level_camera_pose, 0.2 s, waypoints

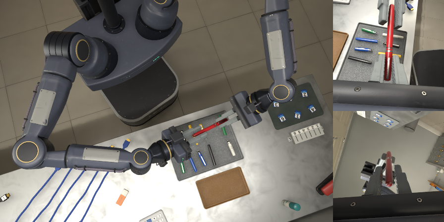R 118 824 95, 87 25 43, -50 44 75, 21. L 191 835 132, -66 68 -32, -44 0 90, 12. Base. Camera 1011, 0 98 20, 100 0 0
R529706274587525543450544575021 L548709283434568468456500590012 B500500500

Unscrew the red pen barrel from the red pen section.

R530706274587525543456498590021 L548709283434568468456500590000
